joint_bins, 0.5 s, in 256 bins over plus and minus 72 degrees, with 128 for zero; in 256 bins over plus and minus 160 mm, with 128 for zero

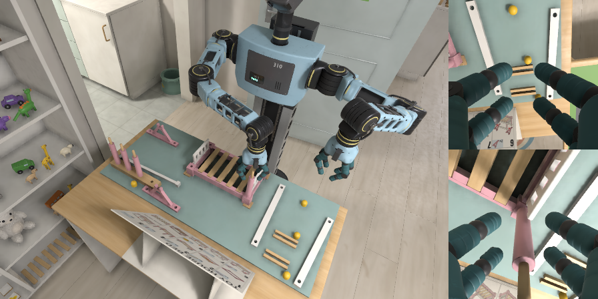R joints 88 -8 -91 67 88 -87 -45, 451 122 167, 2 2 -100, -50 86 1, 38, tips 19 -27 131, 19 27 131, -19 28 130, -19 -28 130. L joints 94 73 -71 106 98 -112 -64, 423 356 319, 0 0 -100, 15 99 0, 19, tips 19 17 131, 19 -17 131, -19 -18 131, -19 18 131. Torso joints 697. Base. Camera 1044 308 961, -60 -31 -74, -50 86 5

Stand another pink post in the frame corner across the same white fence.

139 129 134 129 136 119 129 53 128 131 127 128 124 127 128 124 127 128 132 127 128 128 128 128 128 128 128 43 128 128 128 128 128 128 128 128 128 128 128 128 128 128 128 128
